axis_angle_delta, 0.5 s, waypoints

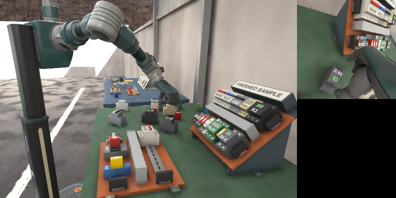R 335 -544 119, -1 0 -100, 23 -97 0, 52, tips 15 2 124, 14 92 126, 7 44 74, -10 41 66, -21 39 59. Base. Camera -340 -1033 390, 71 66 -27, 68 -73 0

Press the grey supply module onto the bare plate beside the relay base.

position: -0.1 0.0 -1.9; rotation: 0.56 -0.77 0.29 0.1; gripper: 4.5; thumb: 0.0 0.6 0.0; index: 0.0 -0.6 0.0; middle: 0.0 0.0 0.0; ring: 0.0 0.0 0.0; little: 0.0 0.0 0.0
base: 0.0 0.0 -0.1
